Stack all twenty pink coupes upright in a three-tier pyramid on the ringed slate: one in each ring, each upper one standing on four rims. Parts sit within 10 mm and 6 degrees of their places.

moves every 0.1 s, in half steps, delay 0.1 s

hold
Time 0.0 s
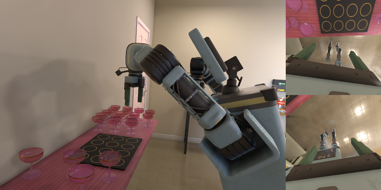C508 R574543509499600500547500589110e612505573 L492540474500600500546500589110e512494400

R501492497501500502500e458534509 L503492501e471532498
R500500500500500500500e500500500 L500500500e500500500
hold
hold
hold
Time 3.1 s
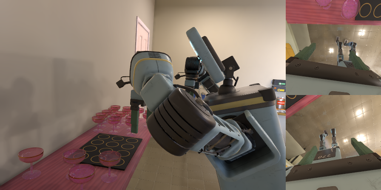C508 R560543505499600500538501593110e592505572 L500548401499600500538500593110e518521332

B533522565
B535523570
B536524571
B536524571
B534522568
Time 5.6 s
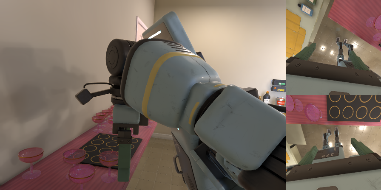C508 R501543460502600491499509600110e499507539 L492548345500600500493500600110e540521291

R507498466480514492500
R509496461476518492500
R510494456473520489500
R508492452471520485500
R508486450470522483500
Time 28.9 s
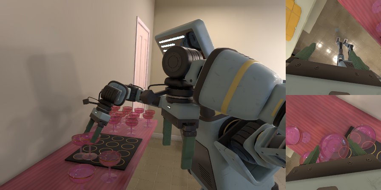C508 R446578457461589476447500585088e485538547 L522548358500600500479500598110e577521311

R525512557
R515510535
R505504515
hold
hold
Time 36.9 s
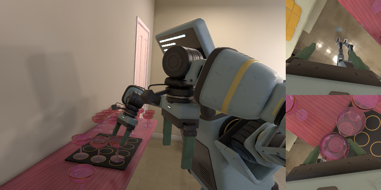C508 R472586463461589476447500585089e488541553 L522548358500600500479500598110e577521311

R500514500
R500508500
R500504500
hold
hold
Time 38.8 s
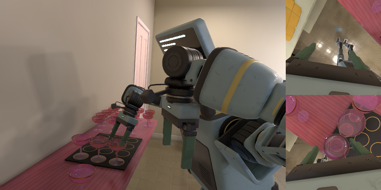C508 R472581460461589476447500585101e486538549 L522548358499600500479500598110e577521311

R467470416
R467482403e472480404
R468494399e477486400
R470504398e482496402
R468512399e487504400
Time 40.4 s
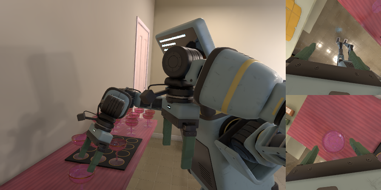C508 R453582405461589476447500585101e480538494 L522548358500600500479500598110e577521311

R494516496
R487530494
R485536493
R487532492
R491524493
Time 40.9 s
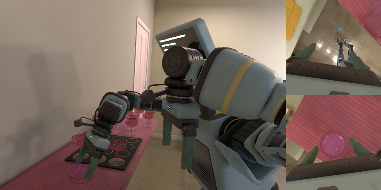C508 R449588404461589476447500585101e480542492 L522548358500600500479500598110e577521311

R494514496500500500481
R497506497
hold
hold
hold
R498492501500500500492
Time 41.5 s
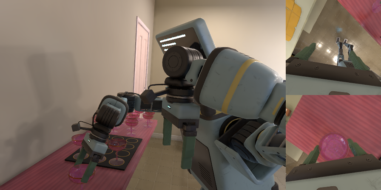C508 R449590403461589476447500585089e480543492 L522548358500600500479500598110e577521311

R498476507
R497452522
R498436541e495462540
R495432562e495460562
R493434579e495466574
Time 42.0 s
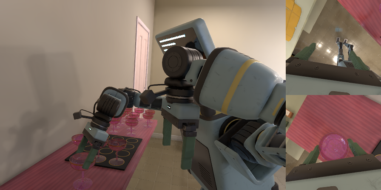C508 R448577412461589476447500585089e479536500 L522548358500600500479500598110e577521311

R491440588e498472582
R492448590e502476582
R493452592
R494454594
R493460598
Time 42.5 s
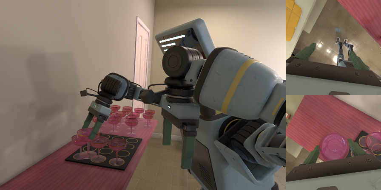C508 R447563437461589476447500585089e480531524 L522548358499600500479500598110e577521311

R491462599
R489470600e524496585
R492478601e531496585
R495486604
R496490606
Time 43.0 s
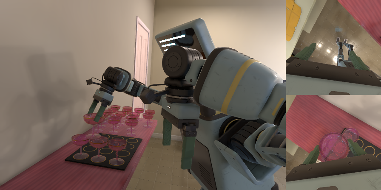C508 R445555465461589476447500585089e488530548 L522548358499600500479500598110e577521311

R493504605501500497500
R492512601
R487528592
R479544582e543524559
R470564564
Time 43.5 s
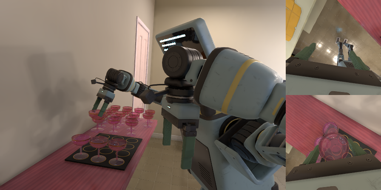C508 R442561492461589476447500585089e499537567 L522548358499600500479500598110e577521311

R463574545
R462578524
R465574508
R475554501
R485532499
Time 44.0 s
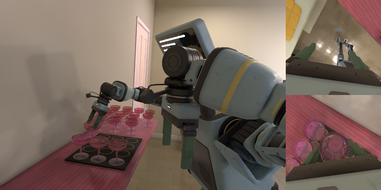C508 R432581499461589476447500585089e501545570 L522548358500600500479500598110e577521311

R493512498
hold
hold
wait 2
R501510496
R500522494
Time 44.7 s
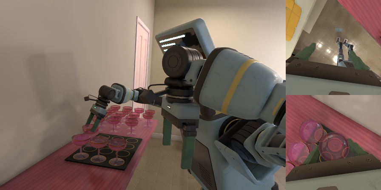C508 R431582498461589476447500585089e500546569 L522548358500600500479500598110e577521311

R498526494
R499520496
R501514497
R500508500
hold
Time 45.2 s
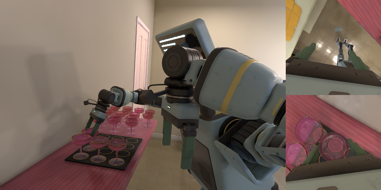C508 R431588497461589477447500585089e500548569 L522548358500600500479500598110e577521311

hold
hold
R500502500500500500512
hold
hold
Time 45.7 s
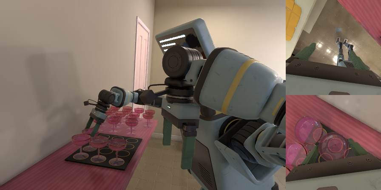C508 R431588497461589476447500585101e500548569 L522548358500600500479500598110e577521311

hold
R503494501
R506484506
R518470519
R531456540
R541456562
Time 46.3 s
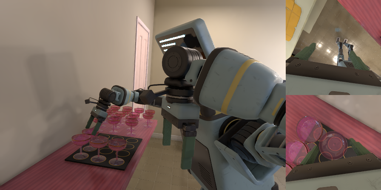C508 R434584500461589476447500585101e504547573 L522548358500600500479500598110e577521311

R546466579e566486553
R542476593
R538484599
R532492601
R529496602
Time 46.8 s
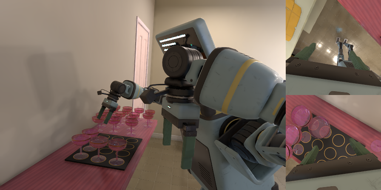C508 R446576524461589476447500585101e525546587 L522548358500600500479500598110e577521311

R525502604499500498500
R522508603
R520514603
R520516603
R521516599
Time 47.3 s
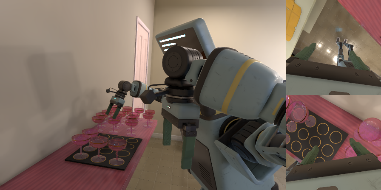C508 R453578553461589476447500585101e545548594 L522548358500600500479500598110e577521311

R517516589e541510508
R513514572
R508508546
R505506526
hold
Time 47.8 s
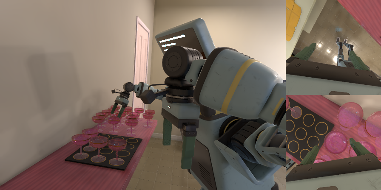C508 R457581572461589476447500585101e552549595 L522548358499600500479500598110e577521311

hold
R500500500
hold
hold
R494516496
R487530492
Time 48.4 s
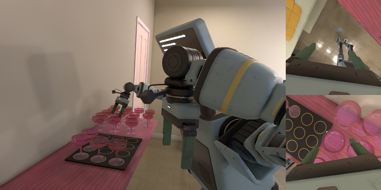C508 R457583573461589476448500585101e552549595 L522548358499600500479500598110e577521311

R484536491
R484534491
R489524493
R494514496500500500481
R497508499
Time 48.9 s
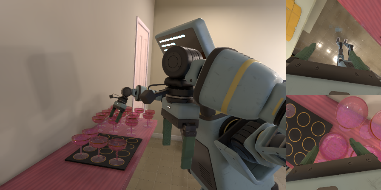C508 R453591571461589476447500585094e549549595 L522548358500600500479500598110e577521311

hold
R500502500
hold
R500502500500500500494
hold
R500500500
R499488498
R500474494
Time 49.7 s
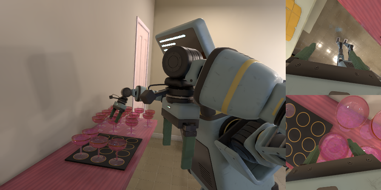C508 R453590571462589476447500585087e549549595 L522548358500600500479500598110e577521311

R501456478
R505444460
R505448432
R508462410
R510478399
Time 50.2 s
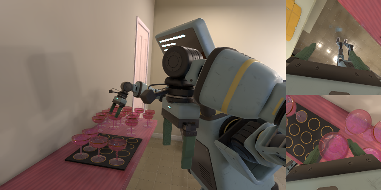C508 R454578556461589477448500585087e545548594 L522548358500600500479500598110e577521311

R511490394
R510496392
R509498390
R507502391
R504508392e431494474
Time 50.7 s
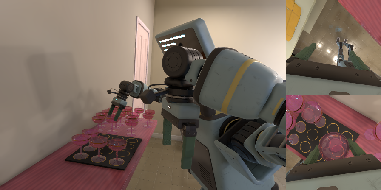C508 R456577526462589476447500585087e531547590 L522548358500600500479500598110e577521311

R500514394e426490465
R500518394e424492460
R501520402e426498454
R501516415e434498454
R501512438501500502500e454498466
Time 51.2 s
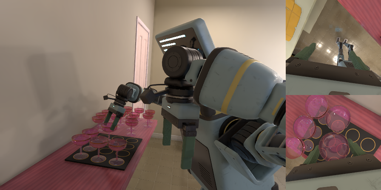C508 R456582498462589476447500585087e510546579 L522548358500600500479500598110e577521311

R499506462
R500502483
hold
hold
hold
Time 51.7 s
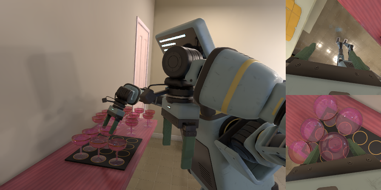C508 R456582493461589476447500585087e507545575 L522548358500600500479500598110e577521311

hold
R495512498
R492524495
R492528495
R497522497
R499514498
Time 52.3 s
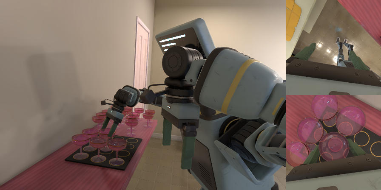C508 R454587492461589477447499585087e506547575 L522548358500600500479500598110e577521311

R500508500
hold
hold
R500502500500500500514
hold
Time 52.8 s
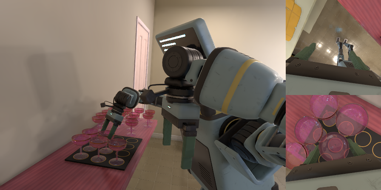C508 R454589492461589476447500585087e506548575 L522548358500600500479500598110e577521311

hold
hold
R500498500
R503492503
R508482505
R513468508
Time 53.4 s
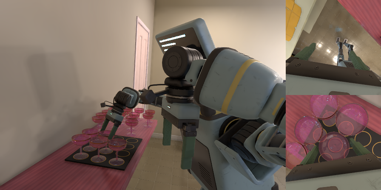C508 R455588492461589476447500585101e506547575 L522548358500600500479500598110e577521311

R519454512
R523448515
R520450514
R514462510
R508478505
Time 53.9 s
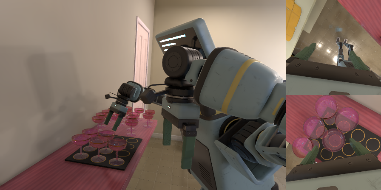C508 R460575496461589476447500585101e510544578 L522548358500600500479500598110e577521311

R503490503
hold
hold
hold
B499499500
B497495500
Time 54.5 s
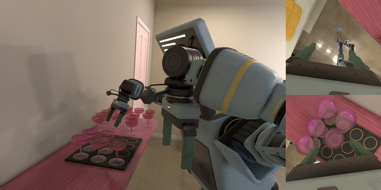C508 R461573496461589476447500585101e510543578 L522548358500600500479500598110e577521311

B494490500
B491486500
B489481500
R503500501 B486476500
B484473500
